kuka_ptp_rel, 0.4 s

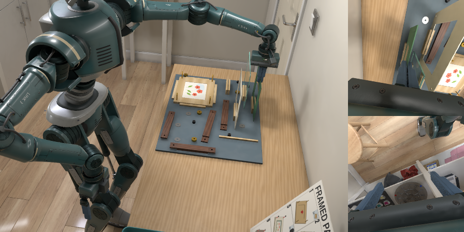R joints 74 86 -125 129 -130 54 -123, 222 -352 16, 0 -1 -100, 1 100 -1, 110. L joints 90 29 -106 33 -76 82 -76, 625 367 179, -1 -1 -100, -98 -19 2, 1. Torso joints 459. Base. Camera 693 -1023 1003, -24 75 -61, 94 33 4

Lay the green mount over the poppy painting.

R: PTP_REL {A1 0.01, A2 0.07, A3 -0.02, A4 0.09, A5 -0.07, A6 0.03, A7 0.03}
L: PTP_REL {A1 6.25, A2 3.44, A3 -3.51, A4 7.60, A5 1.73, A6 0.65, A7 3.47}
L: GRIP(0.0)
